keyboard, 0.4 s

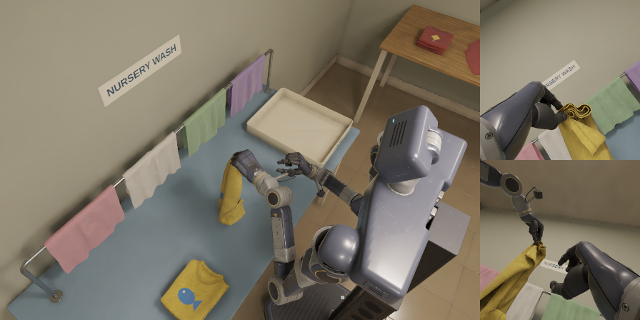R 196 1145 858, -100 4 -3, -4 -100 0, 22, tips 15 21 124, 15 73 126, 6 43 74, -10 40 66, -21 39 60. L 16 995 778, -49 64 60, 40 77 -50, 0, tips 15 -39 124, 16 -54 126, 6 -45 63, -10 -43 56, -22 -42 51. Base. Camera 2218, 2 79 61, 100 -3 0

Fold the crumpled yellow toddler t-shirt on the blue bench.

R> a50 r22 s33 e1 j12 x1
